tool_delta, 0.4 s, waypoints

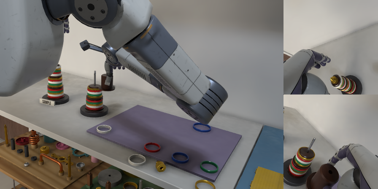R -106 279 985, -14 94 32, 4 -32 95, 69, tips 16 16 107, 22 68 127, 4 131 118, -15 128 112, -32 110 97. L -327 131 1126, 0 100 0, -14 0 -99, 96, tips 15 12 123, 21 -106 124, 4 -106 125, -13 -107 122, -28 -104 102. Base. Camera 468, 2 32 95, 100 -7 0

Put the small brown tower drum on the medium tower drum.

R564614492497495513485t500501499i499492498m500500500r500500500l500500500 L500500500 B500500500
